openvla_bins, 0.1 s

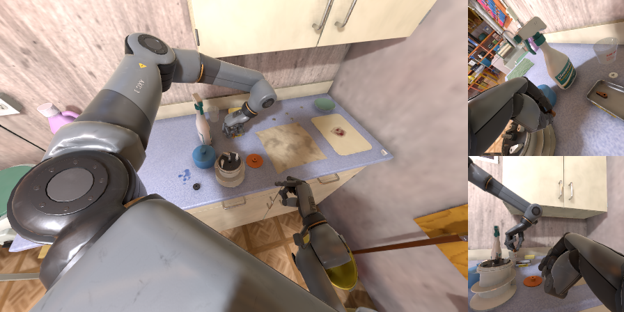R 161 102 552, -56 -18 81, 30 -95 0, 0, tips 24 44 80, 23 47 124, 6 44 75, -13 40 67. L -2 -103 698, 0 60 80, 100 0 0, 5, tips 16 -36 123, 24 -56 125, 6 -57 123, -13 -42 57. Base. Head 30 54. Camera 645, 0 -59 -81

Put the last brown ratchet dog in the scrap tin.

128 128 128 128 128 128 0 128 128 128 128 128 128 128 128 128 128 128 128 129 117 146 129 149 156 0 128 128 128 128 128 128 128 128 128 128 128 128 128 128 128 128 128
